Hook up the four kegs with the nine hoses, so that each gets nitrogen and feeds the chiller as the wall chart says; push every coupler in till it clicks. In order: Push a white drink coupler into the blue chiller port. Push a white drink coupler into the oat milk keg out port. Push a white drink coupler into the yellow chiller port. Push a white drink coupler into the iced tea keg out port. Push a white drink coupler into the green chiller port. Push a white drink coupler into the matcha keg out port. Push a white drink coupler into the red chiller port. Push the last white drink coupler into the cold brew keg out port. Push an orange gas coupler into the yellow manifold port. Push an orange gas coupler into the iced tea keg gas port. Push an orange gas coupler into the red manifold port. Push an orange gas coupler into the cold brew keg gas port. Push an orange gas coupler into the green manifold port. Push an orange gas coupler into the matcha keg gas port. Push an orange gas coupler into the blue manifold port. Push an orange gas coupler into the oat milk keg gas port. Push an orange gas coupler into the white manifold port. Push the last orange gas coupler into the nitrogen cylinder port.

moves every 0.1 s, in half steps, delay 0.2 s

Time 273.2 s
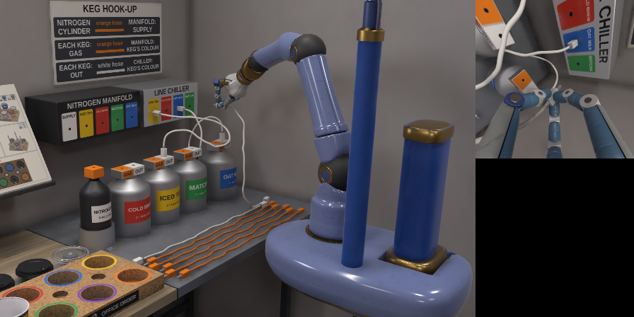C514 R483578761446561558514438577008t500485646i505503642m486507646e547525650

R421528560t498517491
R441520541t498517490
R466510521504500503500t498517490
R487502508t498517490
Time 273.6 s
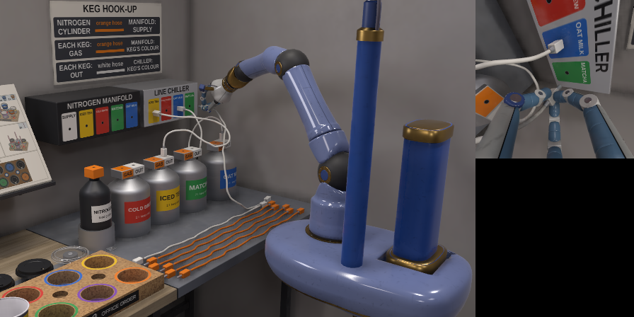C514 R468583773444557560517437576008t500485646i505503643m486507646e537536663

Rt498517490
Rt498517491
Rt498517491
Rt498517491
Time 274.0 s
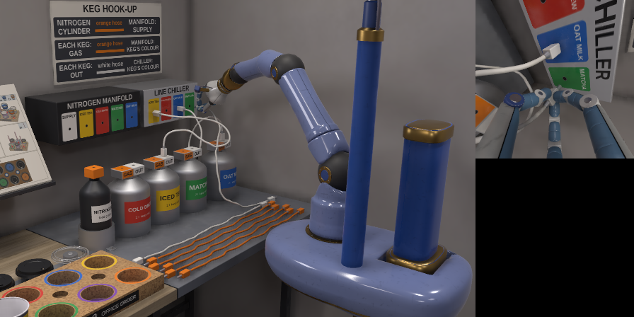C514 R466583774443556561517436575008t500485646i505503643m486507646e536538664

R497500504500498500500t498517490
R493500507500496500500t498517490
R488500510500496500500t498517490e490514511
R489500508502496500500t498517491e490514511
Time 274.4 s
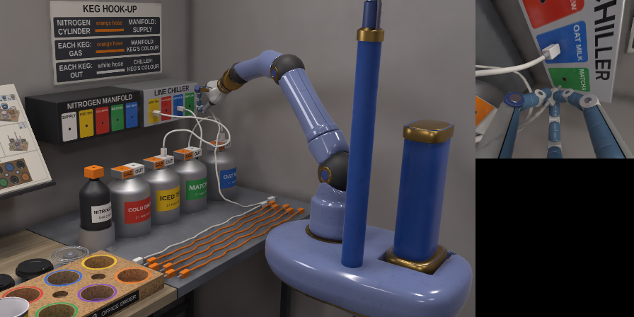C514 R465584775442556560516436575008t500485646i505503643m486507646e536539665

R489498506502496500500t498517491e494512509
R491500507500496502500t498517491i499498499e496510510
R493498505t498517490e496508510
R495500503500498500500t498517490
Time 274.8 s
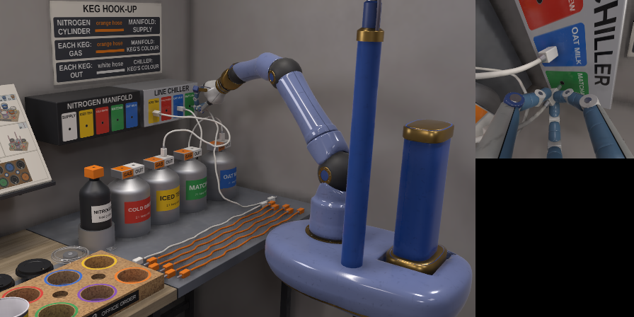C514 R463583777441555559514436575008t500485646i505503643m486507646e534541667

R498500502t498517490
Rt498517490
Rt498517491
Rt498517491
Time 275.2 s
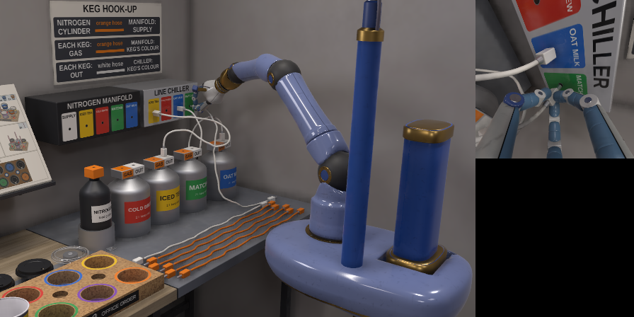C514 R462584777440555558514436575008t500485646i505503642m486507646e534542668

Rt498517491
R500498500t498517491m517482486
R498498500498500498500t498517491
R496498499497500495500t498517491
R496498501t498517491m517481486
R493498503t498517491
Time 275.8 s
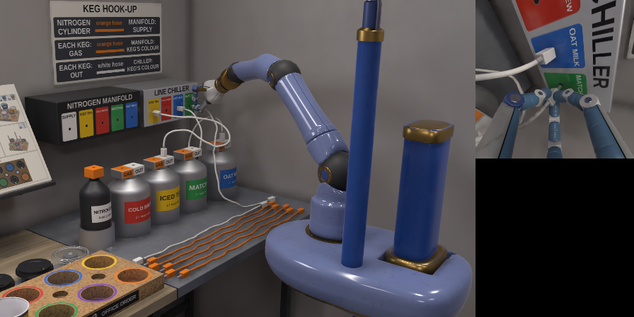C514 R462583777440556558513436576008t500485646i505503642m486507646e534543668

R491498507t498517491i500499500
Rt498517491
Rt498517491m517482486
Rt498517490
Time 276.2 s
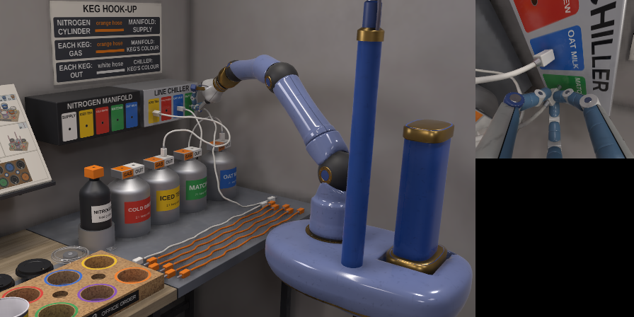C514 R461583778441557557513437576008t500485646i505502642m486507646e532545669

Rt498517490
Rt498516491m516483487
Rt498517491i498498499m517483486
R498500502502498502500t498525484i491494493m526478477
R495500505503498505500t498526483i489493492m528478475
R493502507503498505500t498526483m528477475
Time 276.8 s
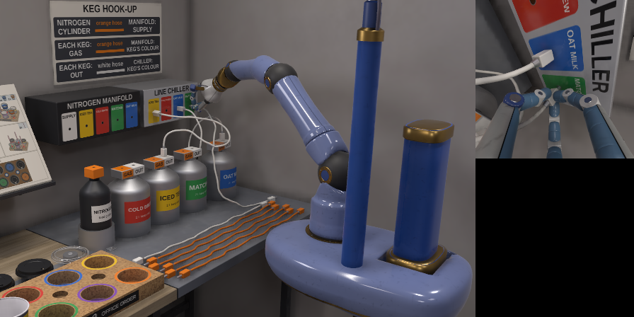C514 R460583778441557557513436576008t500485646i505502643m486507646e532545669

R489504508503498505500t498524485i490494493m527477476
R486504510t498524485m525478477
R488502510502500502500t498524485
R486504512502500502500t498524485i491494494m526477477
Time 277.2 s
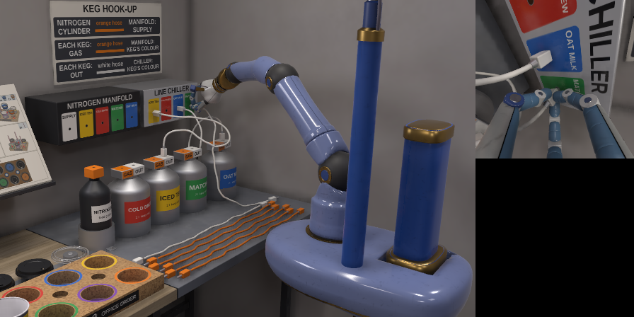C514 R459583779439554558514435575007t500486645i505502642m487507645e533546670

R484504512502498502500t498524485
R484504512t498524485i491495495
Rt498524485m525478478
Rt500524486i481491484m529485479
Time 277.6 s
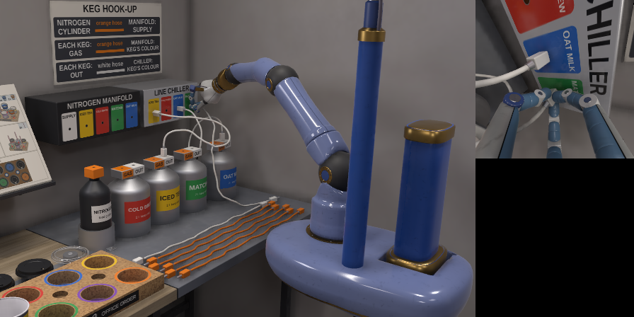C514 R458583780438553557514435575007t500485645i505501642m486506645e532547671

hold
hold
hold
R493504507t500523487i483491486m527485480
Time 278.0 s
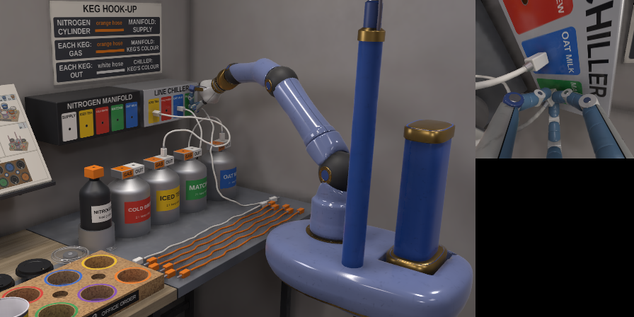C514 R458583780437553557514435575006t500485646i503501641m487507645e532548671

R495504503t500511494i492496494m514492492
R500504500t500499500i500500501m500499500
Ri501500500m499500500
R500502500t500498500i502501500m499500500
R507494495t500499500i503501500m499500500
R514482486t500497500i504502501m498501500
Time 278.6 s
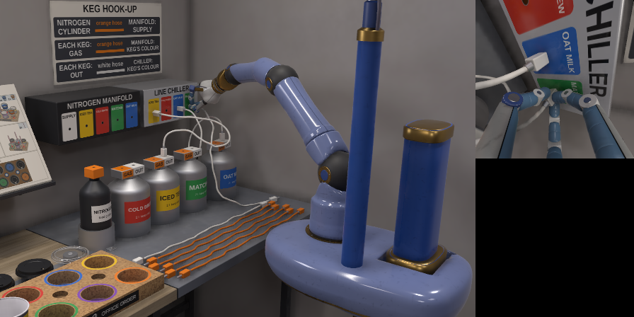C514 R458583780437552558514435574009t500483646i504501641m485508646e533546671

R526466476t500497500m497501500
R536452467t500499499i501501500m499500499
R547438459500500500500t500501500i505504502m500501500
R559434451500500498500t500501500i507505503
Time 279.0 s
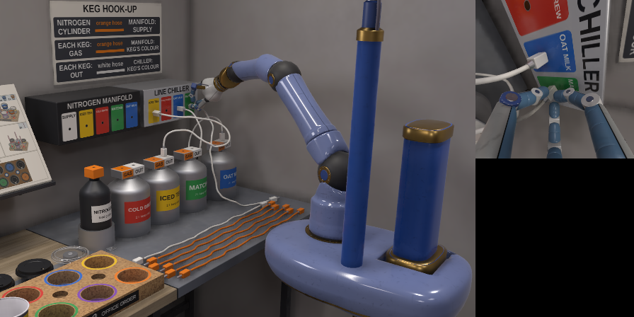C514 R462579776437552558514435574016t500480646i508503642m483509646e537539666

R578458444502498488500t500500501i508506504m500501501
R593490442506494477500i506504503m499501501
R583506453505490468500i504503502
R562508466504490464500t500499500
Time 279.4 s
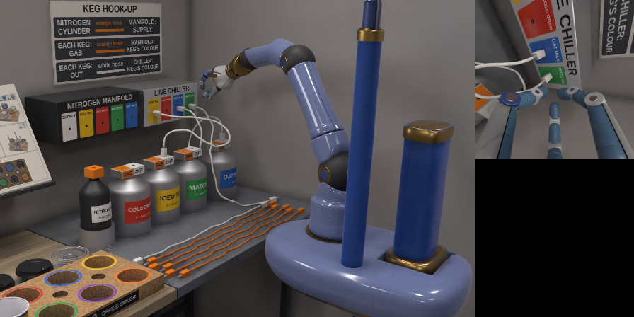C514 R476569766439554558510433573021t500480646i514508645m483510646e547526653

R540508478501492468500i502501501
R527506484500496478500
R515502492500498488500
hold
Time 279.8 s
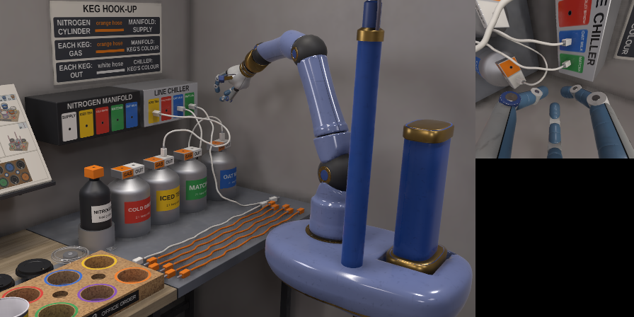C514 R487570759447563557493430571024t500480646i517510646m482510646e549523648

hold
hold
R527502484492500489500
R553502470485502477500
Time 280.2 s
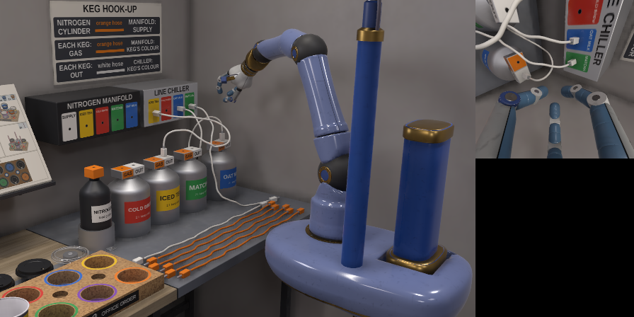C514 R489570758450566556488430571025t500479646i517510647m482510646e549523647

R575504464481498465500
R583506463481494454500
R580508467484486449500
R574508471488478447500
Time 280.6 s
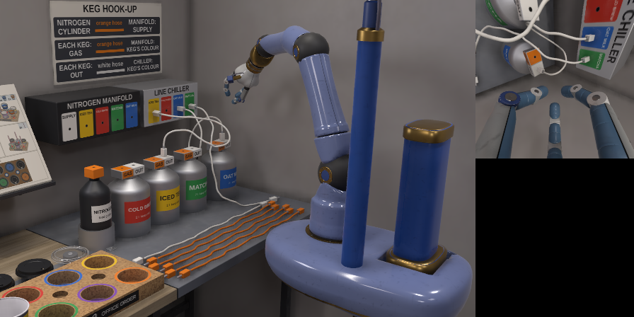C514 R502572752463579549476441577025t500479646i518510647m482510646e550521644

R569510475490472450500
R565512476492468452500
R563520476494464452500
R558530479493462454500
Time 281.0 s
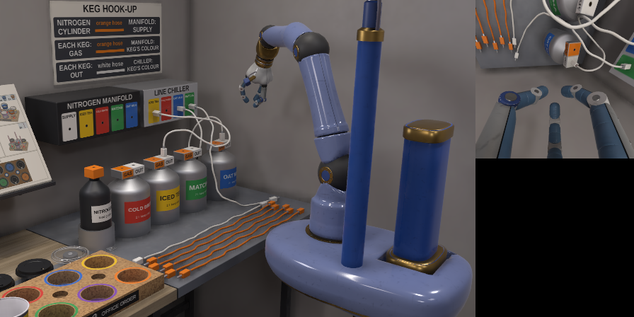C514 R516574747484590540449458575025t500479646i518510647m482510646e550521644

R549544484493460458500
R540554490494458461500
R529564497496454463500
R520570499497452467500
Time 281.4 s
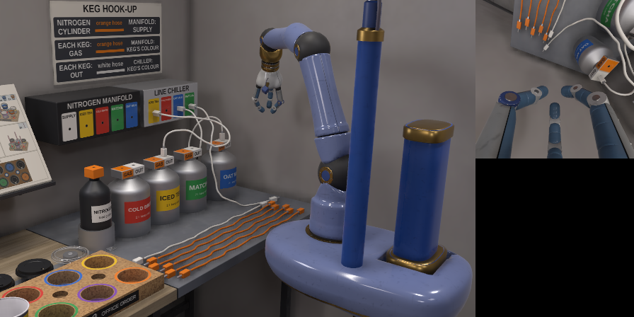C514 R529581742505594533418485556025t500479646i518510647m482510646e550521643

R514574502499450469500
R511574506499450471500
R511576506499450471500
R509578506497452471500
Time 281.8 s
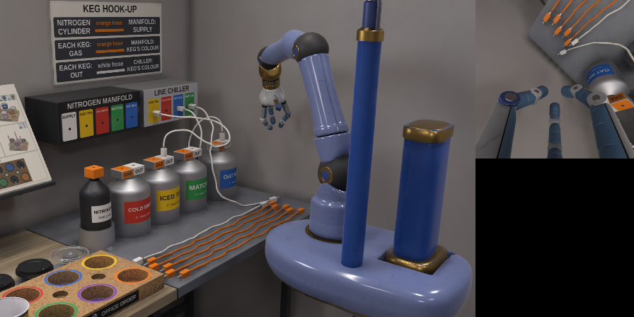C514 R533594742514593535404504528025t500479646i518510647m482510646e549522644

R509578506495452471500
R509580506493454468500
R509580508489456466500e463526528
R507582507486460463500
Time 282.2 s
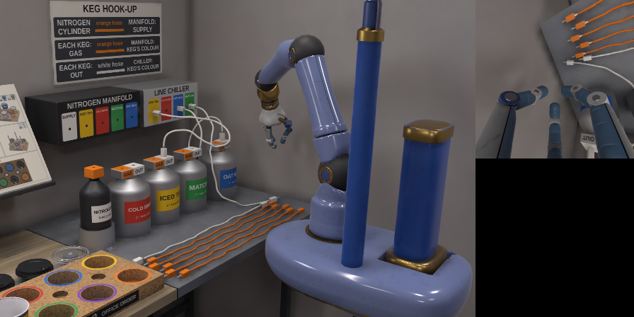C514 R536612744521590539405528488025t500479646i518510647m482510646e545525649

R502586511482464461500
R493592517482466461500
R473598526484476471500
R460600532491486482500
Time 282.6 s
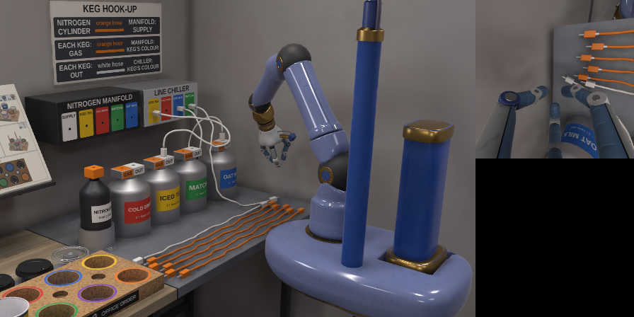C514 R537630746535587536423548458025t500479646i518510647m482510646e535535659

R461580528495494491500
R470550519
R486520510
R495506503
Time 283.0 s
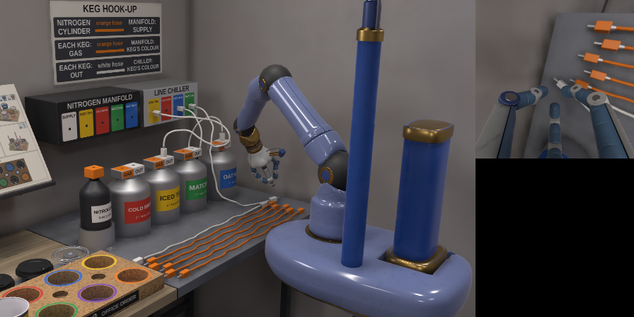C514 R530648752542584534434554448025t500479646i518510647m482510646e526549669

hold
hold
R504504501504490499500t500497500i503502500m497502500
R508510503507478495500
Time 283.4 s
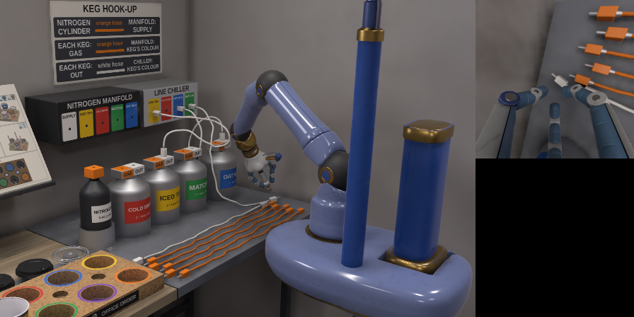C514 R529649752542584534434554448025t500479646i518510647m482510646e526550669

R508514503511472494500
R508514501511470492500
R508514501512470490500
R508514501512470488500
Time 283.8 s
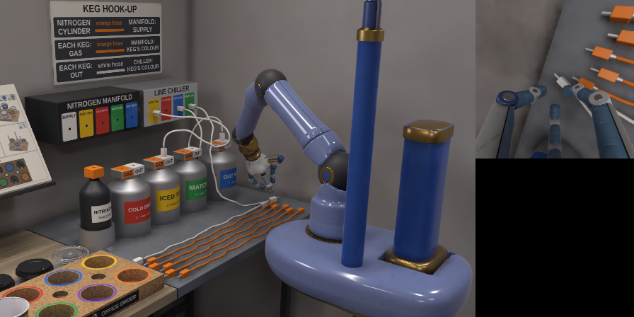C514 R531652753539581545444559442031t500476646i520512647m480512646e523549665

R510516502512472488500
R512520502512476488500
R513526504508486491500
R513530506
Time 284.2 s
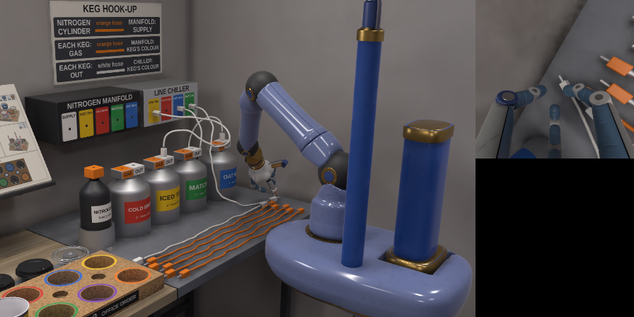C514 R532655754534573559462568437031t500476646i521512647m480512646e514553660

R511528506
R506524503
R502518500
R502512500
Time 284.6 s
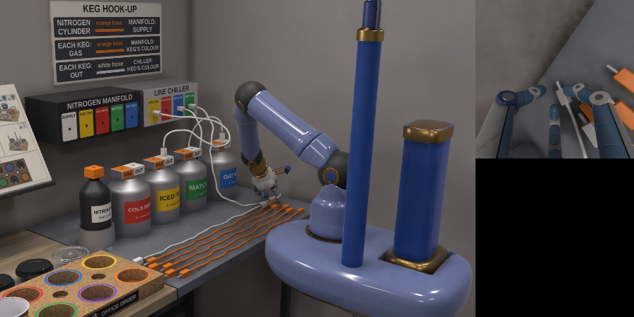C514 R535660755534571562467570437031t500476646i521512647m480512646e510558660

R500508500
R500506500
R500506502
Rm499502501
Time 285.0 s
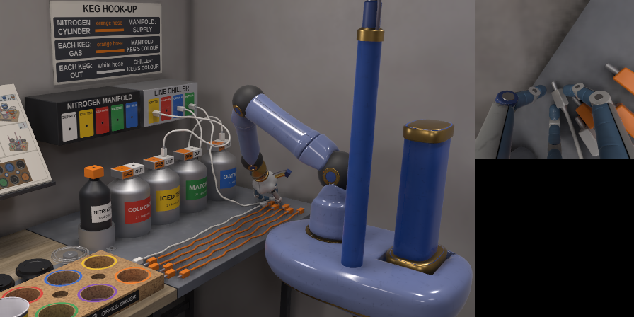C514 R535662755534571562467571437030t500476646i521510646m480510646e509561660

Ri500503501m499503501
Ri500504501
Rm498504502
R502502502i500505501
R502500502m498505502
Ri500505501
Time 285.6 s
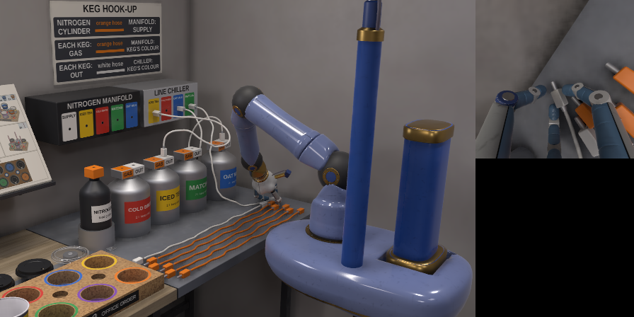C514 R535662755534571562467571437030t500476646i521510646m480510646e509561660

R500502500
Rt500502500i498501501m501501501
Rt500505500i496498500m504499500
Rm504498500
Rt500505500i495498500m505498500
Rt500505500i496498500m504498500
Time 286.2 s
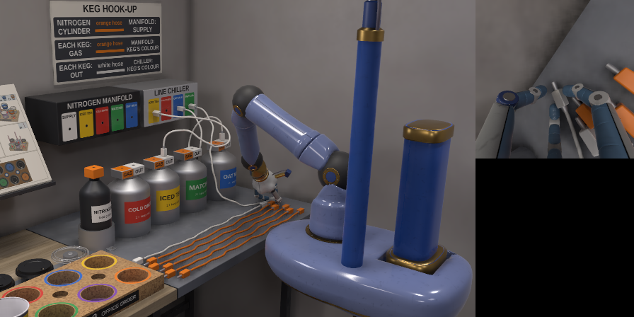C514 R535662755534571562467571437026t500479646i518510647m482510646e509560660

Rt500501499i497499499m502499499
Rt500505498i492496496m508496496
Rt500509495i486493492m514493492
Rt500512494i483491490m517491490
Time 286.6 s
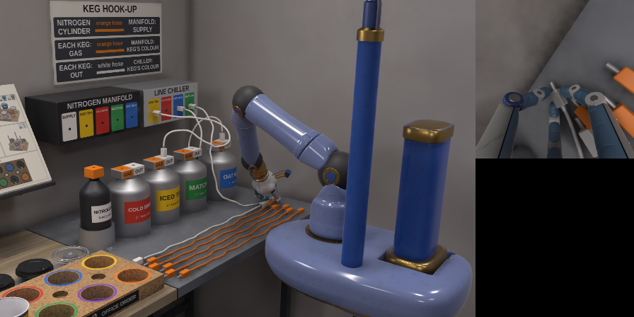C514 R535663756534571562467570437019t500484646i516508647m484508647e509561660

Rt500509495i483492490
Rt500507497i481492490m517493491
Rt500505498m517494491
R500498500
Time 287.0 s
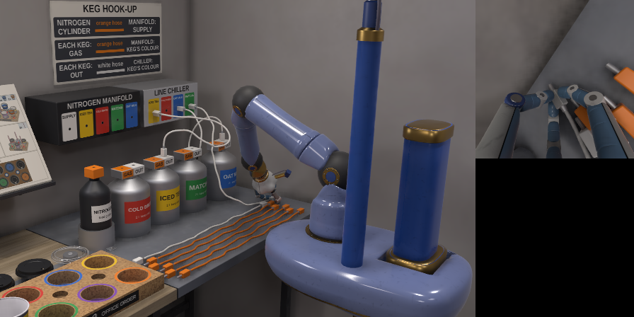C514 R535663756534571562467570437010t500491642i514505645m487505644e509561660

R500492500i481493489m518495491
R500482500i481494489
R500470500
R500460500i480494489
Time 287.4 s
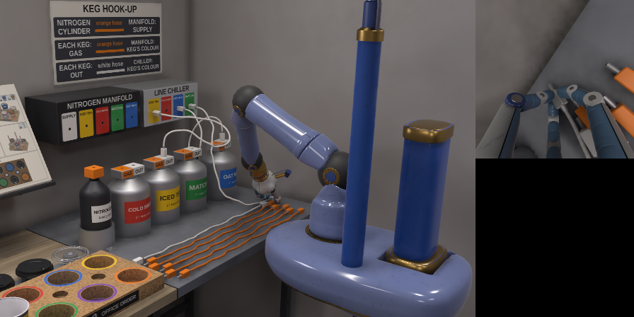C514 R535662756534571562467570437009t500491643i514505645m487505645e510559660

R500458500m518495490
R502458498
R511454492
R520452487t500504498i479495488m519496490
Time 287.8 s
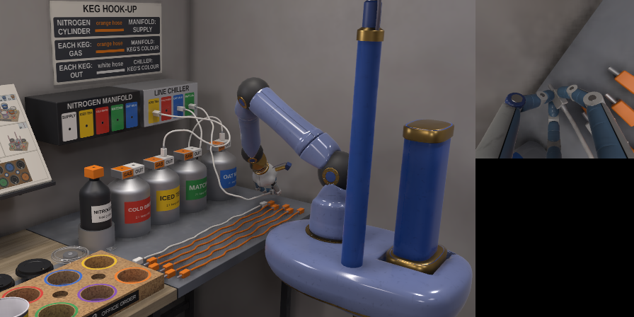C514 R535654756534571562467570437009t500491643i514505645m487505645e514552659

R521460485
R518474489
R509488493500500500500
hold
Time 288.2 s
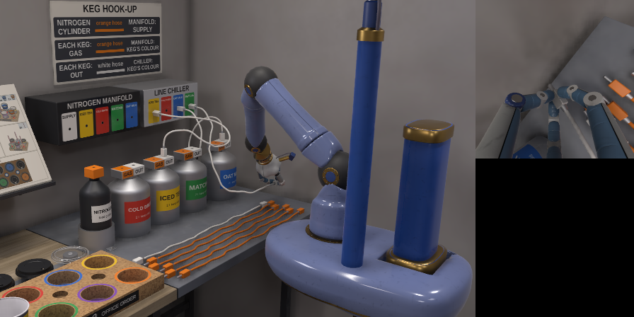C514 R539645753534571562467570437009t500491643i514505645m487506645e518545655

hold
Rt500503499
Ri478495488m520496490
hold
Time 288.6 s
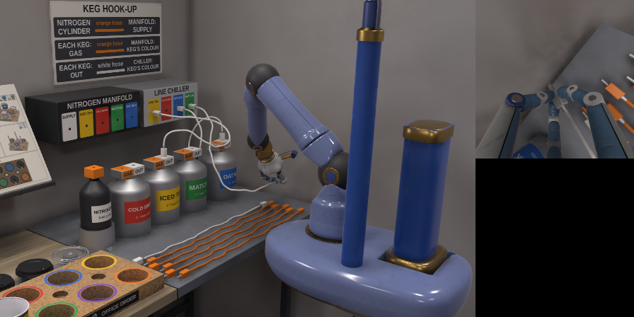C514 R539644752534571562467570437009t500491643i514505645m487506645e518544655

hold
Rm520496489
hold
Rt500502499i478496487
hold
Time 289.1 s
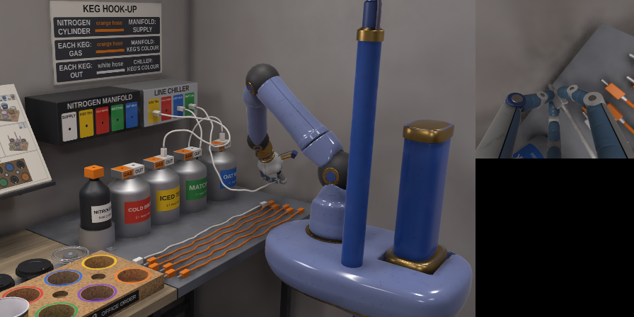C514 R539644752534571562467570437009t500491643i514506646m487506645e518544655

hold
Ri478496488m521496489
Rt500501500
hold
R498490498
R492466489500502502500m520497489
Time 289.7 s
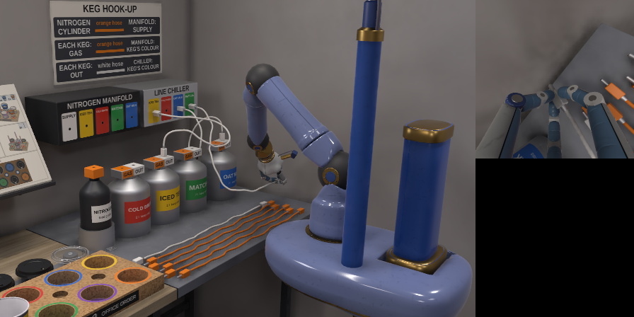C514 R539644752534571562467570437010t500491643i514506646m487506645e518544655

R485440477501506508500
R481420470503518519500m521497489
R477410468503528529500i478496487
R477412470502534535500
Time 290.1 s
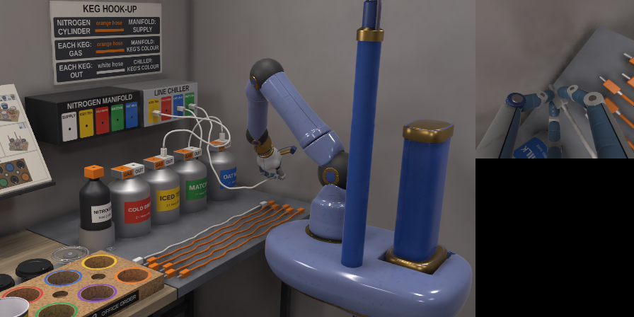C514 R537636749533572561462569439010t500491643i514506646m487506645e525535650

R480418472502534535500t501500500
R482424475503536533500i477496487
R482428475503538533500
R482430477501538533500i477497487
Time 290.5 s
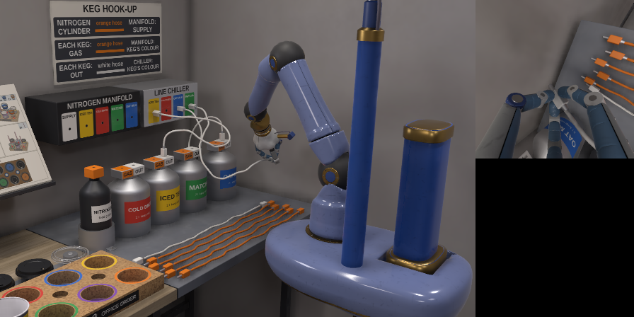C514 R533619743529578556434558453010t500491643i514506646m488507645e537525643

R483432477501538533500
R483434477501538531500t500499501
R483436477499538530500
R481438479499540530500
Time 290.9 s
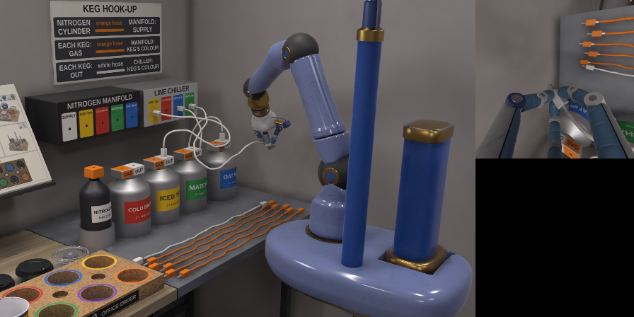C514 R529605737524583550412541475010t500491643i514506646m488507645e544521637

R479440480499540530500
R473444481501538533500
R464450484500536535500
R458458485502534535500
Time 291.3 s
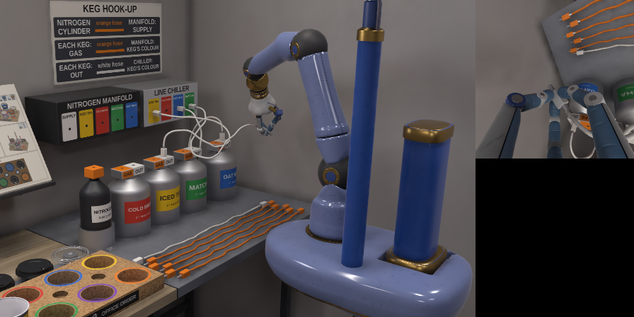C514 R525592732519588544402520501010t500490644i514506646m488507645e549518634

R451468488502532535500
R447474491504532537500
R442480495504530539500t501500500
R440482494503528541500t501500500
